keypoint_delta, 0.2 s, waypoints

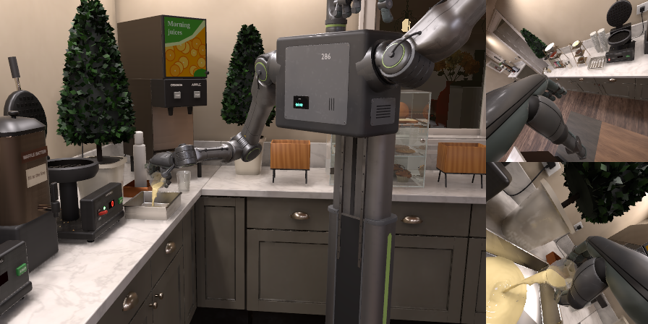R -344 420 1834, -16 79 59, -76 -48 44, 55, tips 18 16 148, 25 91 149, 5 87 150, -14 82 145, -32 106 130. L 226 -115 878, 0 100 0, 79 0 62, 114, tips 18 13 147, 25 -124 148, 5 -124 149, -15 -125 145, -33 -123 122. Camera 547, 0 19 98, 100 0 0

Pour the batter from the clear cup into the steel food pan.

R495509486497479530517491510t501515498i500492500m500495499r500500500l500502500 L500500500500500500500500500
